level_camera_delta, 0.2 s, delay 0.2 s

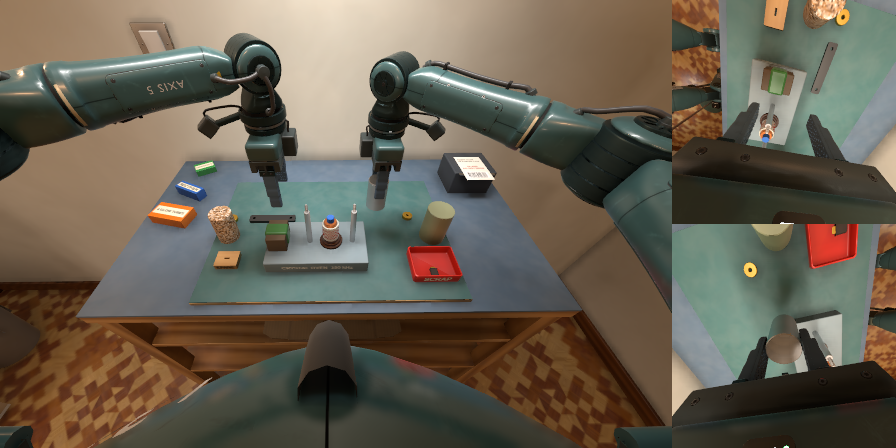R 90 337 436, 0 100 0, 1 0 -100, 42. L -110 307 390, 1 100 0, -1 0 100, 67. Base. Head -1 46. Camera 495, 0 72 69, 100 0 0

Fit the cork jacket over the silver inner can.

R430446487500500500494 L405502516500500500500
